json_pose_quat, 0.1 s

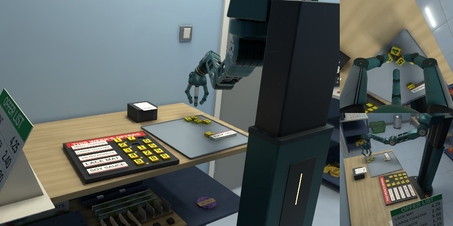R 640 -248 881, 0 0 -100, -94 -34 0, 41, tips 0 -29 153, 25 14 153, -25 14 153. Base. Camera -674 781 1377, 79 -52 -32, -54 -84 5
{"arm": {"position": [0.640, -0.248, 0.881], "rotation": [0.001, 0.820, -0.573, 0.000], "gripper": 0.041, "thumb": [0.000, -0.029, 0.153], "index": [0.025, 0.014, 0.153], "middle": [-0.025, 0.014, 0.153]}, "base": [0.000, 0.000, 0.000]}

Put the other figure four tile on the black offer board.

{"arm": {"position": [0.640, -0.248, 0.878], "thumb": [0.000, -0.028, 0.153]}}
